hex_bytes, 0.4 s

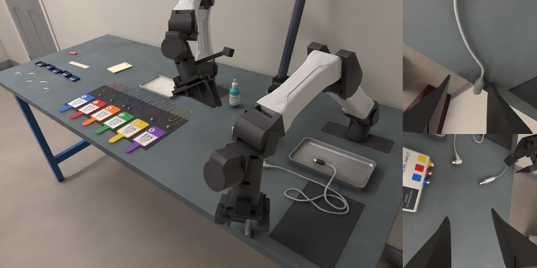R 12 425 721, 30 79 -53, -28 -46 -84, 60. L 54 570 419, -11 95 -30, 97 5 -22, 55. Camera 1387, -4 59 80, 100 7 0

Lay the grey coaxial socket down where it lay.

8047FD7FF8008008003317F988082877A7E0831E94
